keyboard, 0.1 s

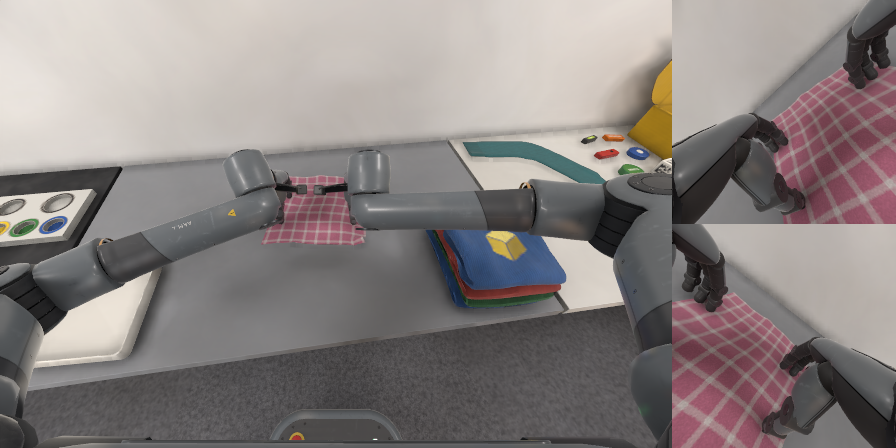R 42 493 473, 1 100 2, 0 -2 100, 70, tips 17 4 124, 27 90 125, 6 90 125, -16 90 121. L -135 495 476, 0 100 2, 0 2 -100, 69, tips 16 -4 123, 27 -89 125, 6 -90 125, -16 -90 121. Base. Head 0 50. Camera 1294, 0 77 64, 100 0 0

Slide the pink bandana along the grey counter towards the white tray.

R> f1 w1 L> a1 f2
